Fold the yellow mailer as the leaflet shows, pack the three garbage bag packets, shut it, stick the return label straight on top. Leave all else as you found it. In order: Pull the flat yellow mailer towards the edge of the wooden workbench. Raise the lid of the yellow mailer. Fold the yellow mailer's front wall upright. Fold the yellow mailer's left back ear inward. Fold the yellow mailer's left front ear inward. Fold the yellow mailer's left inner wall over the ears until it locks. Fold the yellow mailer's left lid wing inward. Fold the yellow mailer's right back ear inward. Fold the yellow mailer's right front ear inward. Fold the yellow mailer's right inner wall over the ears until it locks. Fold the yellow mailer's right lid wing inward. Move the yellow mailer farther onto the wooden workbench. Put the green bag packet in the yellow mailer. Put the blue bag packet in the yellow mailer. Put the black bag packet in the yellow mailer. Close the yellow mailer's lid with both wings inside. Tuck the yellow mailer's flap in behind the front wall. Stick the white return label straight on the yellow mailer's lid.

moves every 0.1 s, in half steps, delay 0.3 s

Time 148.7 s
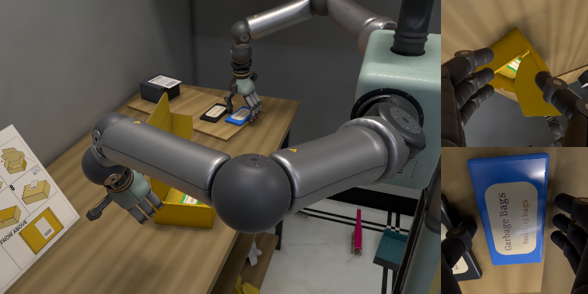C532 R519688610502600499584498445083t500449645i523550646m500550647r477550646e585586606 L454653441508582557432463564045t500532645i523470647m500470647r477470647e511582358

R503504501t500505500i500496500m500496500r500496500
Rt500507500i500493500m500493500r500493500
Rt500509500i500490500m500490500r500490500
Rt500511500i500495500m500495500r500495500
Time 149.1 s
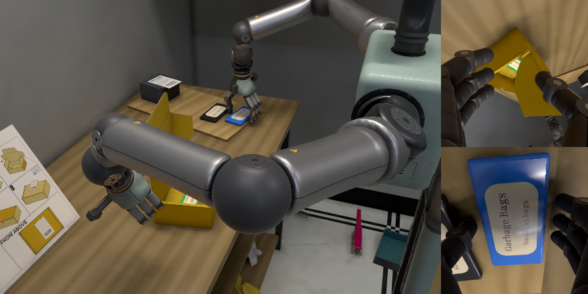C532 R519688610501600499584499445083t500449645i523550646m500550647r477550646e586586607 L454653441508582557432463564045t500532645i523470647m500470647r477470647e511582358

Ri500499500m500495500r500495500
Rt500506501i500496500m500496500
Rt500519498i500487499m500487499r500487499
Rt500532493i500480497m500480497r500480497
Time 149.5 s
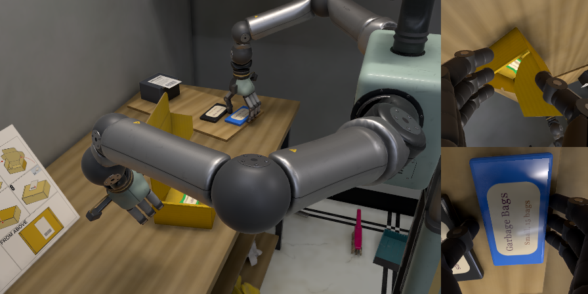C532 R518688610501600499584499445075t500451644i523544647m500543647r477543646e586586607 L454653441508582557432463564045t500532645i523470647m500470647r477470647e511582358

Rt500536491i500478497m500478497r500478497
R499504503i500478496m500478496r500478496
Rt500515496i500485498m500479497r500480497
Rt500504501m500482498r500482498
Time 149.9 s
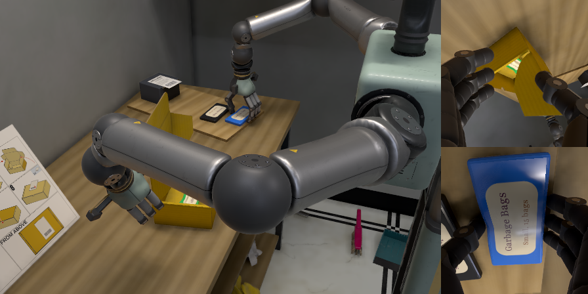C532 R519688609501600499584498445058t500464644i523540646m500539647r477538646e586586607 L454653440508582557432463564045t500532645i523470647m500470647r477470647e511582358

Rt500497503i500495501m500487499r500487499
Rt500495503i500497501m500489499r500490499
Rt500496502m500490499
Rt500497501i500497500m500491498r500491499
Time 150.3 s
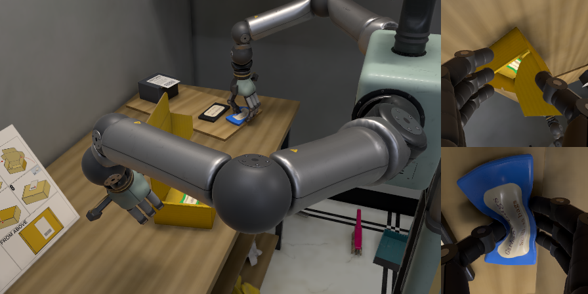C532 R519688609503600498584497446031t500483639i523524645m500531646r477531646e585586606 L454653441508582557432463564045t500532645i523470647m500470647r477470647e511582358

R496502505t500497501i500498500m500492499r500492499
R496496505t500496501
R498490504502500503500i500498500m500493499r500493499
R498484501i500498500
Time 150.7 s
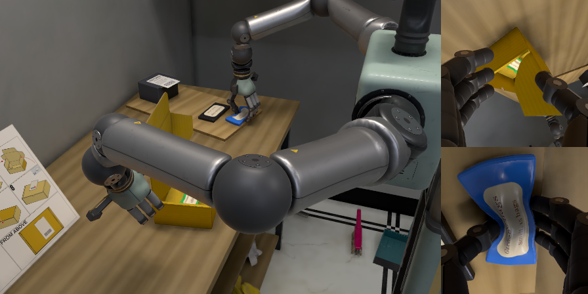C532 R519688609503600498584496446038t500475643i523525646m500531648r477530647e585586606 L454653440508582557432463564045t500532645i523470647m500470647r477470647e511582358

R503478501502500503500t500500501
R504462500i500499500
R503452498t500501500
R501466497
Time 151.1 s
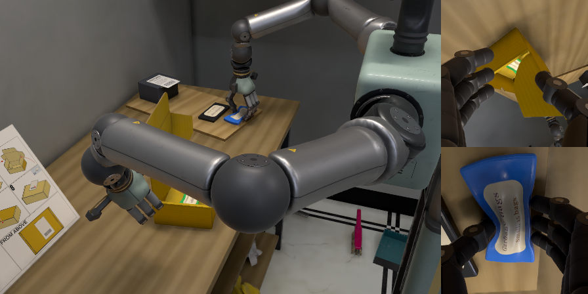C532 R518687610502600499584498446038t500470644i523525647m500526647r477526647e586585607 L454653441509582557432463564045t500532645i523470647m500470647r477470647e511582358

R502488499i500503500m500503500r500504500
Rt500497500i500507500m500507500r500508500
Rt500493500i500510500m500510500r500511500
Rt500491500i500510500m500511500r500511500
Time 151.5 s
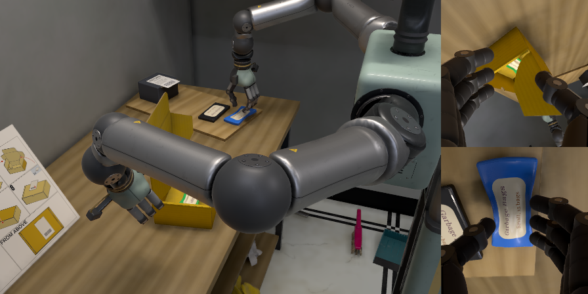C532 R519679610500600500584500446037t500470645i523525647m500524647r477524646e588582607 L454653441508582557432463564045t500532645i523470647m500470647r477470647e511582358

Rr500507500
hold
hold
hold
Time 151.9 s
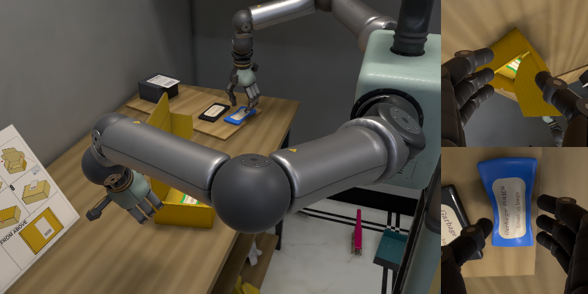C532 R519679610501600500584499446050t500465645i523533647m500533647r477534646e588582607 L454653441508582557432463564045t500532645i523470647m500470647r477470647e511582358

hold
R502508499499502498500t500497500i500504500m500503500r500503500
R500516500499504498500t500496500m500504500r500504500
R497518502499504498500m500503500
R496518500
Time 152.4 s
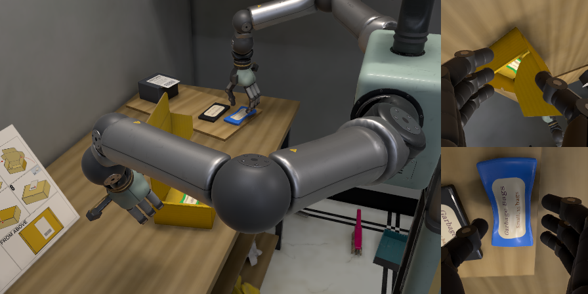C532 R519679610501600500584499446058t500461645i523537647m500537647r477537646e588582607 L454653441508582557432463564045t500532645i523470647m500470647r477470647e511582358

R499520498
R502522499
R503524501
R503522501
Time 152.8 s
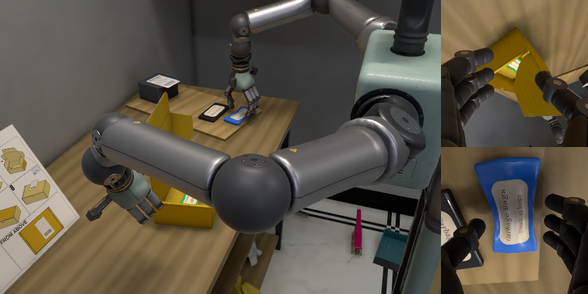C532 R518683610502600499583498444065t500458645i523540647m500540647r477540646e586584606 L454653441508582557432463564045t500532645i523470647m500470647r477470647e511582358

R502514499
hold
hold
hold
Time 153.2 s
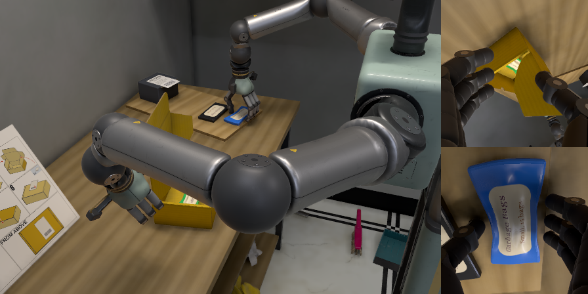C532 R518688610502600499583498444065t500458645i523540647m500541647r477541646e585587606 L454653441508582557432463564045t500532645i523470647m500470647r477470647e511582358

Rt500504501i500497500m500497500r500496501
Rt500507501i500493500m500493500r500493501
Rt500510500i500490500m500490500r500490500
Rt500509500i500500499m500497500r500500499
Rt500505499i500498499r500498499
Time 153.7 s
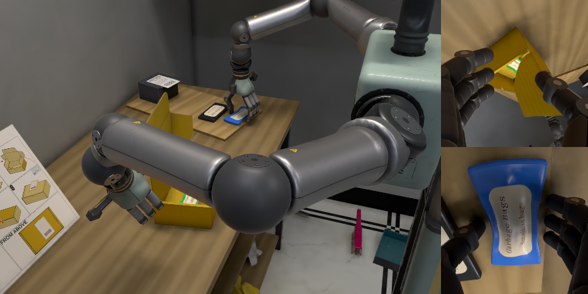C532 R518688610501600499583499444064t500459645i523540647m500540647r477540647e585587607 L454653441508582557432463564045t500532645i523470647m500470647r477470647e511582358

hold
Rt500505499i500495500m500495499r500495500
Rt500506499r500495500
Rt500507499i500495500m500494499r500495499
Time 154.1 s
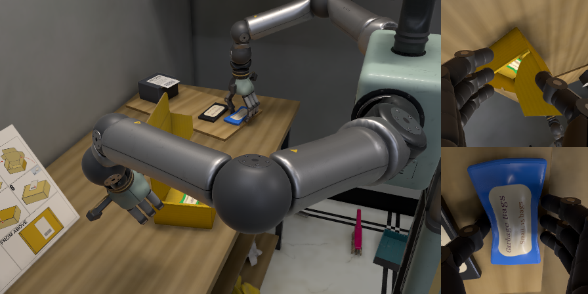C532 R518688610501600499583499444054t500464645i523536646m500536647r477537647e585587607 L454653441508582557432463564045t500532645i523470647m500470647r477470647e511582358

Rt500508499i500495499m500495499r500494499
R504504500t500509499i500495500m500495500r500494500
Rt500509499i500494500m500495500r500494500
Rt500510499i500495500m500495500r500494500
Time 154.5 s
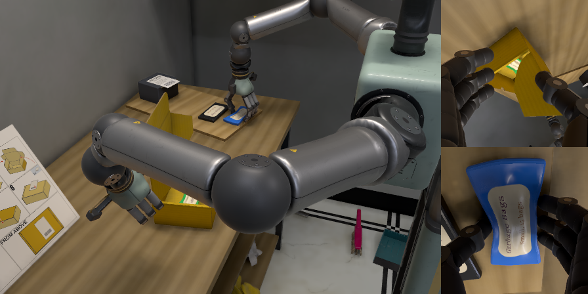C532 R517688610501600499583498444048t500467644i523532646m500532646r477533646e585587606 L454653441508582557432463564045t500532645i523470647m500470647r477470647e511582358

Rt500510498i500494499m500494499r500494499
Rt500511498i500493499m500494499r500493499
Rt500511498i500492499m500493499r500493499
Rt500511497i500492499m500493499r500492499
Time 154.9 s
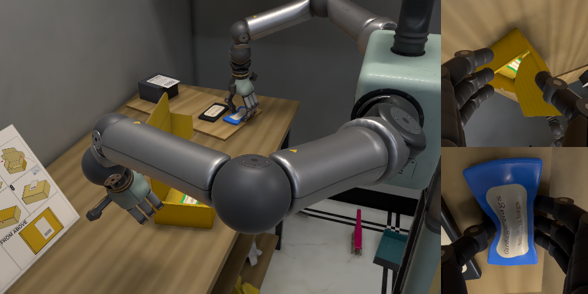C532 R518688610501600499583498444039t500472644i523529646m500529646r477529646e585587606 L454653441508582557432463564045t500532645i523470647m500470647r477470647e511582358

Rt500511497i500492499m500492499r500492499
Rt500508498i500494499m500494499
Rt500504500i500496500m500496500r500496500
R503502501t500501501i500498500m500498500r500498500
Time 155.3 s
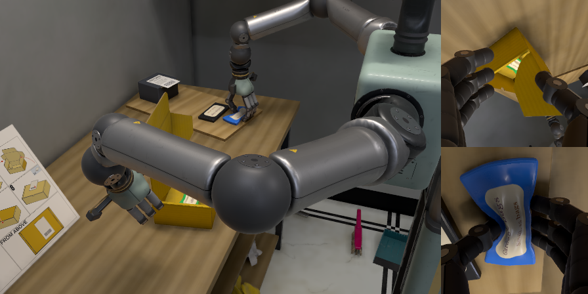C532 R518688610502600499583498444030t500478643i523525646m500525646r477525646e585587606 L454653441508582557432463564045t500532645i523470647m500470647r477470647e511582358

R503496501t500500501i500499500
R503490501t500500501i500499500m500498500r500498500
R503486501501500502500t500501500r500499500
R503480498t500501500m500499500
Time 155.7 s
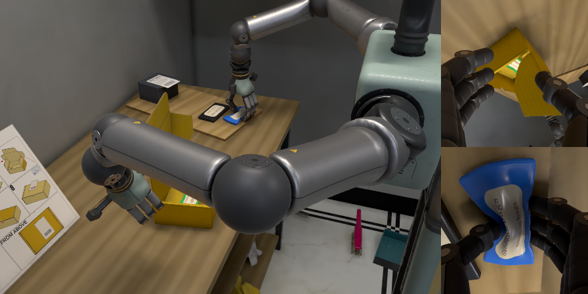C532 R518688610502600499583498444029t500478644i523523646m500524646r477524646e585587606 L454653441508582557432463564045t500532645i523470647m500470647r477470647e511582358

R503464498i500499500m500499500
R502452499501500502500
R502464499t500502499
R502484499i500499500
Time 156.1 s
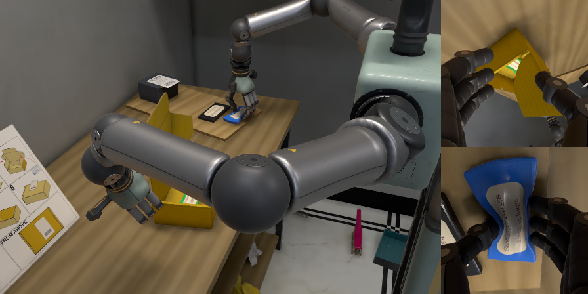C532 R518686610501600499583498444032t500474645i523524646m500524646r477524647e586586607 L454653441509582557432463564045t500532645i523470647m500470647r477470647e511582358

hold
Rt500502500r500499500
hold
hold
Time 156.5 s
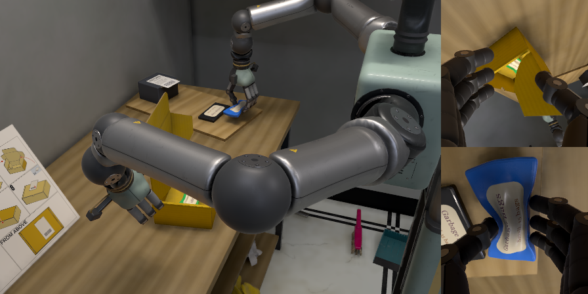C532 R518679610501600500583499444034t500473645i523524647m500524646r477524647e588583607 L454653441508582557432463564045t500532645i523470647m500470647r477470647e511582358

R502444496e499472494
R499398487t500503499e503450489
R491404448500492500500e493448483
R485442409500486500500e475454477
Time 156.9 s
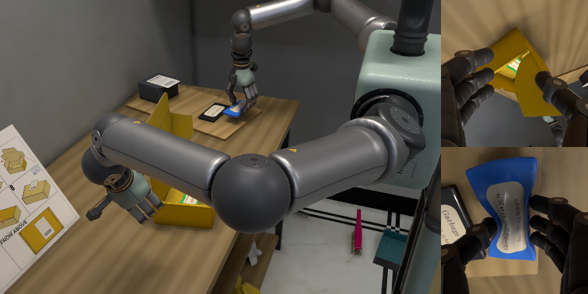C532 R518679610501600500583499444035t500472646i523524647m500524646r477525647e588583607 L454653441508582557432463564045t500532645i523470647m500470647r477470647e511582358

R477474388500482500500e463468475
R474494379500480500500e452480472
R474502374500480500500e444488470
R477502375500480500500e439490466
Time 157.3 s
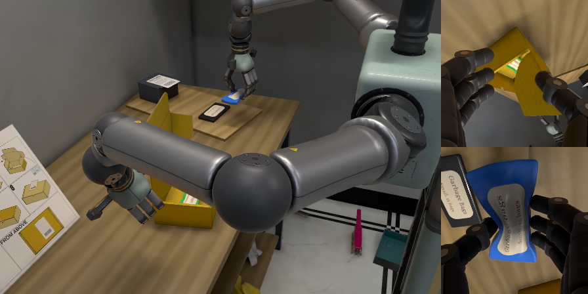C532 R516661600500600500586500448034t500472645i523525647m500524646r477525647e587572604 L454653441508582557432463564045t500532645i523470647m500470647r477470647e511582358

R477502375498480501500e436492461
R477502375498480501500e432492454
R475502376498480501500e431494448
R475502376498480501500e428494440
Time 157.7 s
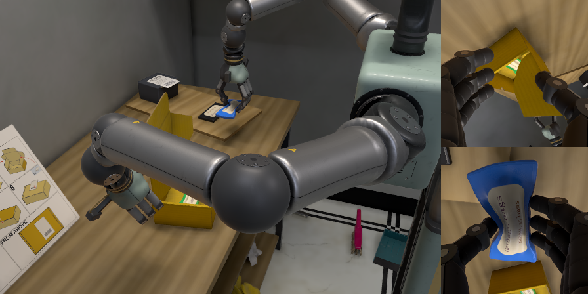C532 R510661573501600501592500462034t500473645i523525647m500524646r477525647e576569598 L454653441508582557432463564045t500532645i523470647m500470647r477470647e511582358

R474502379500482500500
R468502380498484501500
R458506383498488501500
R448508389
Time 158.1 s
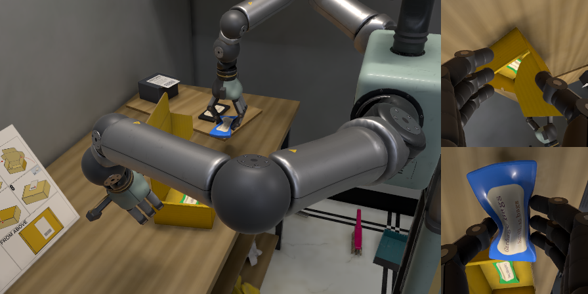C532 R504662545500600500597500476034t500473645i523525647m500524646r477525647e561567586 L454653441508582557432463564045t500532645i523470647m500470647r477470647e511582358

R442512391
R441518393e439518390
R443534401
R449554416
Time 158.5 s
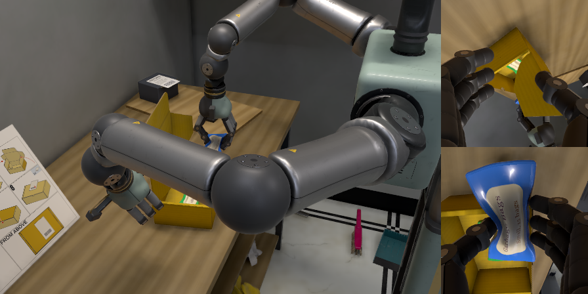C532 R495663519500600500599500485034t500473645i523525647m500524646r477525647e546568568 L454653441508582557432463564045t500532645i523470647m500470647r477470647e511582358

R467586450
R486602483
R498570501
R503524505
